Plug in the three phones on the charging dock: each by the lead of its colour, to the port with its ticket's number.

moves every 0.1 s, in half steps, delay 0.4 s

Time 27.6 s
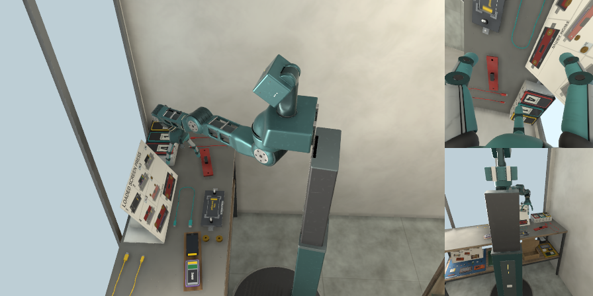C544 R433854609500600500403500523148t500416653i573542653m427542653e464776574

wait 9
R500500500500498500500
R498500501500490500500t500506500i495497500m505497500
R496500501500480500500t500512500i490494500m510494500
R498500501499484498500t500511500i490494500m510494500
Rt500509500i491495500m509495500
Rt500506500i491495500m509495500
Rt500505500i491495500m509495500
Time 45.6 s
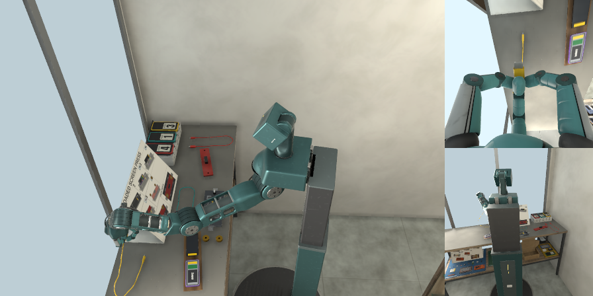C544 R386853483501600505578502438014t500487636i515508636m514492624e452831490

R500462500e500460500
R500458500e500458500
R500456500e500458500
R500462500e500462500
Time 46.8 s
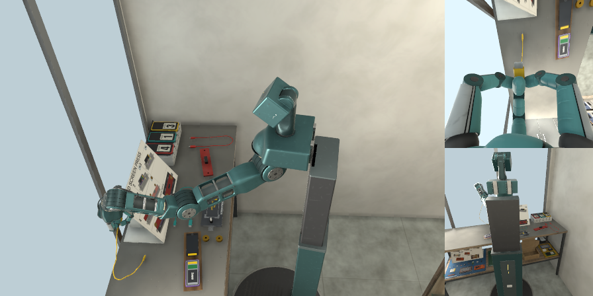C544 R386828483501600505578503438014t500487636i515508636m514492624e452805490

R500496500
hold
hold
Ri481491485
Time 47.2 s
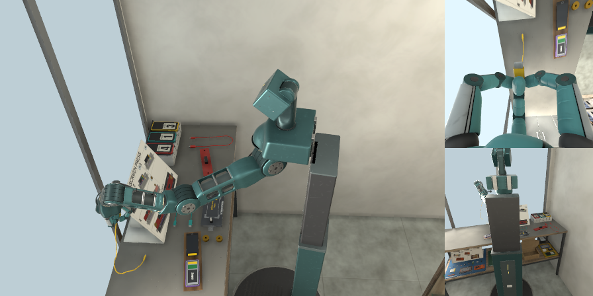C544 R386821484501600505578503438014t500487636i515508636m514492624e452798490

Ri481491485
Ri481491485
Ri481491485
Ri481491485
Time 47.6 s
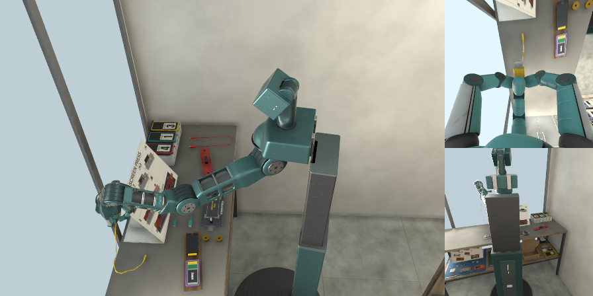C544 R386822483501600505578502438014t500487636i515508636m514492624e452798490

Ri481491485
Ri481491485
Ri481491485
R500500500496502501500i481491485
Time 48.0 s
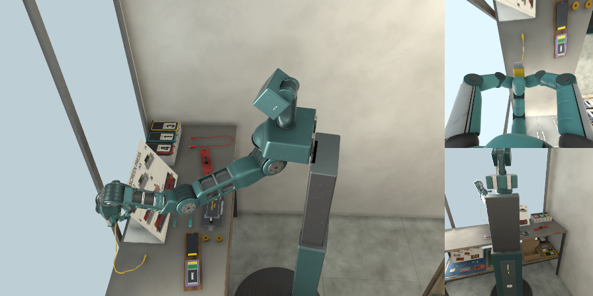C544 R386822483501600505578503438014t500487636i515508636m514492624e452798490

R497504499491504504500i481491485
R496506500481508505500i481491485
R495508498471514509500i481491485
R495506498461518511500i481491485
R496506500451522513500i481491485
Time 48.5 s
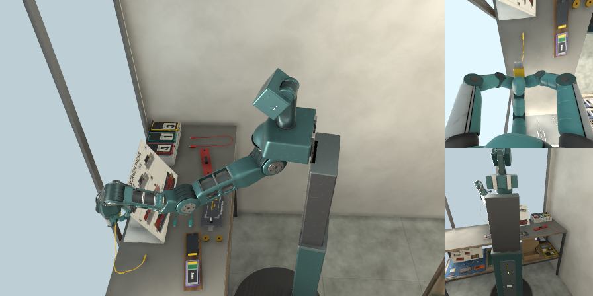C544 R386822483500600503578502437014t500487636i515508636m514492624e452798490

R497500499440526512500i481491485
R502494499433528511500i481491485
R506490500429528506500i481491485
R509488501429528500500i481491485
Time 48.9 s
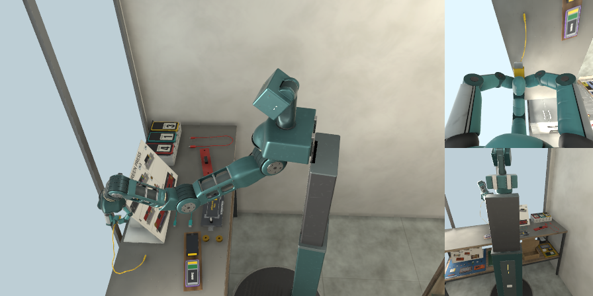C544 R384823482492598480571491430014t500487636i515508636m514492624e452803495

R511486500430526491500i481491485
R509486501430526485500i481491485
R506488500430528480500i481491485
R504490500431532477500i481491485
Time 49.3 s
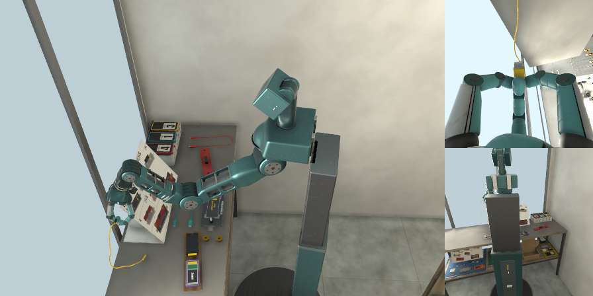C544 R385821480478576439557460428014t500487636i515508636m514492624e454815508

R503488503434534474500i481491485
R504484505436536473500i481491485
R505482502437538471500i481491485
R507484502439538466500i481491485
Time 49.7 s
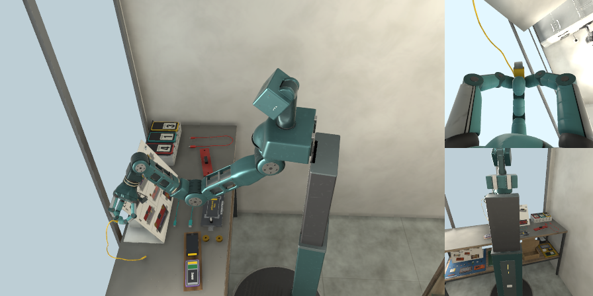C544 R386818480468541414536422449014t500487636i515508636m514492624e458824519

R507486502444536460500i481491485
R507488502446530455500i481491485
R507490502448522449500i481491485
R504490500448516445500i481491485
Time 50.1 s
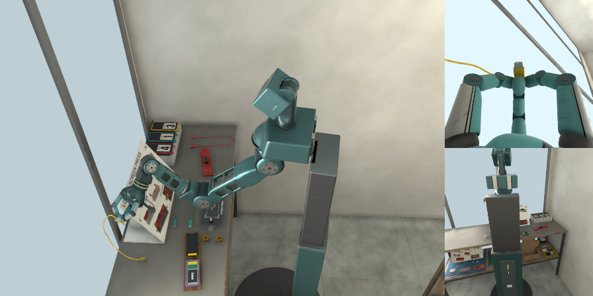C544 R386814480452511413512403481014t500487636i515508636m514492624e466834524

R506486500450510444500i481492485
R511476500452506448500i481492485
R516458502455502451500t500511493i481492485
R523442504456498453500i481492485
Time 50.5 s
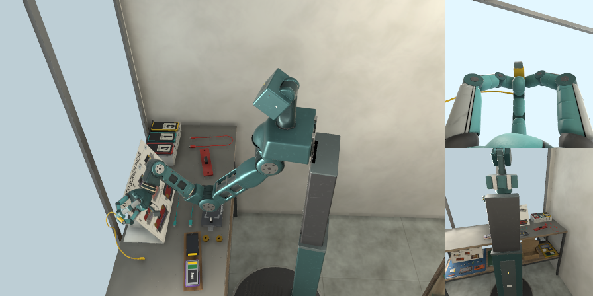C544 R388811481433498426474407526014t500487636i515508636m514492624e471839524

R531428503457492455500i481492485
R539418502459488456500i481492485
R549416505464484456500i481492485
R562420504465480455500i481492485
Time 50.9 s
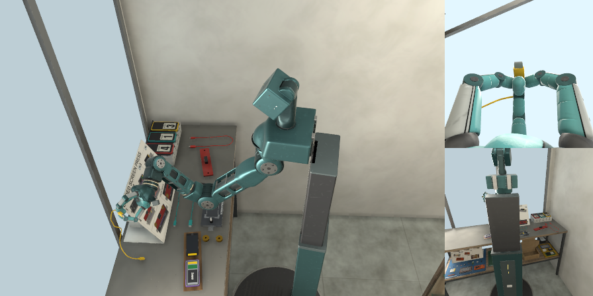C544 R390804481429499429445438556014t500487636i515508636m514492624e470838526

R577428504465474455500i481492485
R586438507468470457500i481492485
R596452510473466459500i481492485
R603464511478464461500i481492485
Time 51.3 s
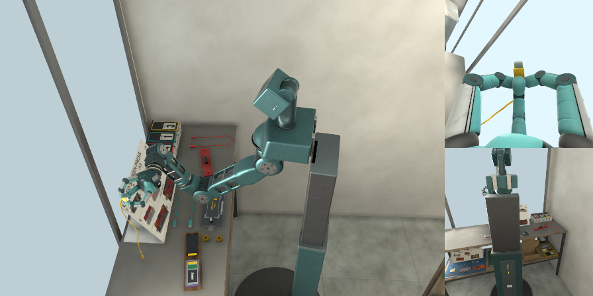C544 R400786482436501423425478562014t500487636i514508636m514492624e466833530

R609474511484464465500i481492485
R614482511488466470500i481492485
R611486510491466478500i481492485
R603488511493468483500i481492485
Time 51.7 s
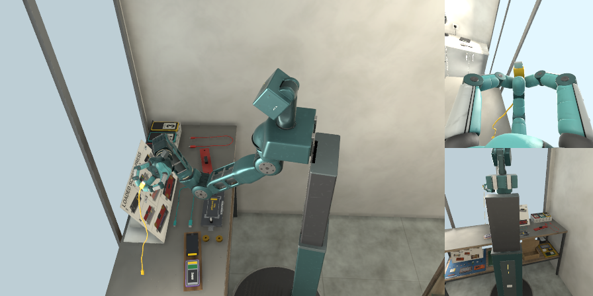C544 R420774483455501411412516545014t500487636i514508636m514492624e465831534

R588490511498474488500i481492485
R572494508500478494500i481492485
R552496506499482498500i481492485
R536498503499488498500i481492485
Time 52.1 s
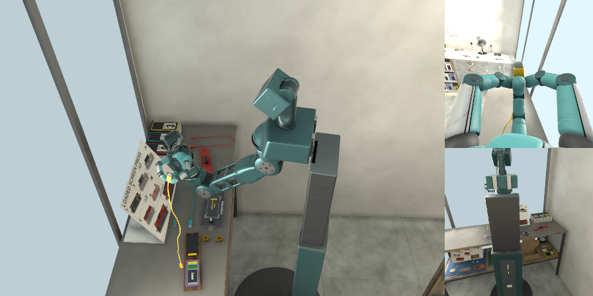C544 R442770485476501403409535523014t500487636i514508636m514492624e468835537

R520500501500494500500i481492485
R509500501i481492485
R502500499500498500500i481492485
Ri480492485
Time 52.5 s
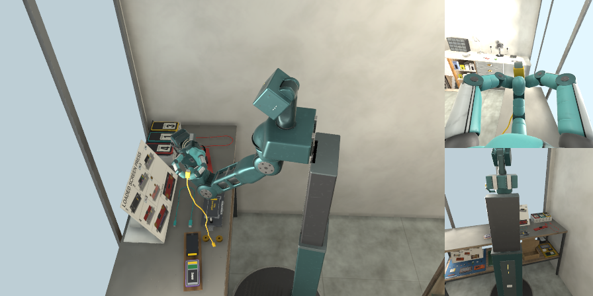C544 R459769487493501400409541507014t500487636i514508636m514492624e470836539

Ri480492485
Ri480492485
Ri481492485
Ri481492485
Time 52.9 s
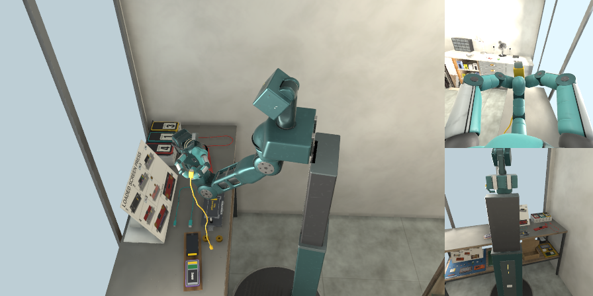C544 R461769487495501400409541505014t500487636i514508636m514492624e471836539

Ri481492485
Ri480492485
Ri480492485
Ri480492485
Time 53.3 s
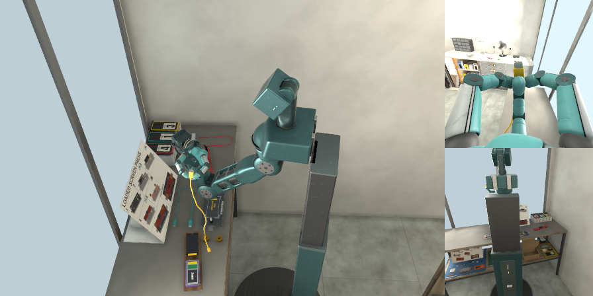C544 R461769487495501400409541505014t500487636i514508636m514492624e471836539

Ri480492485
Ri480492485
Ri480492485
Ri480492485
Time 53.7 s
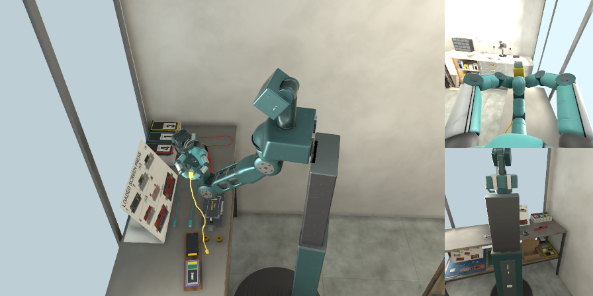C544 R461769487495501400409541505014t500487636i514508636m514492624e471836539

Ri480492485
Ri480492485
Ri480492485
Ri480492485
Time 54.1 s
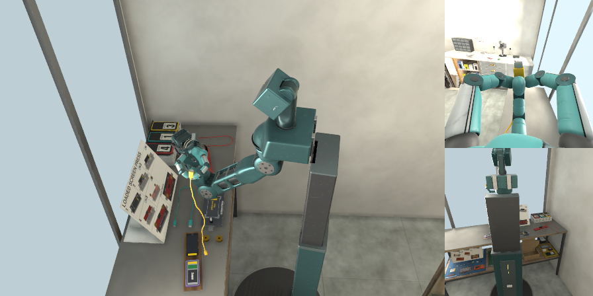C544 R461769487495501400409541505014t500487636i514508636m514492624e471836539

Ri480492485
Ri480493485
Ri480493485
Ri480493485
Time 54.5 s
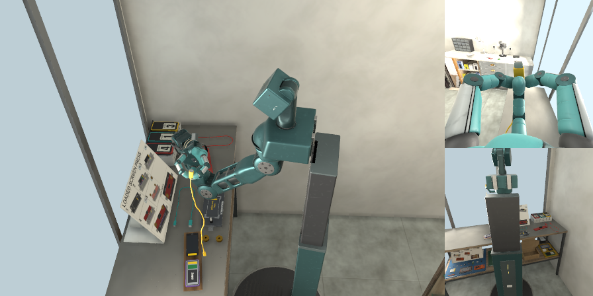C544 R461769487495501400409541505014t500487636i514508636m514492624e471836539

Ri480493485
Ri480493485
Rt501512492i480493485
Ri480493485
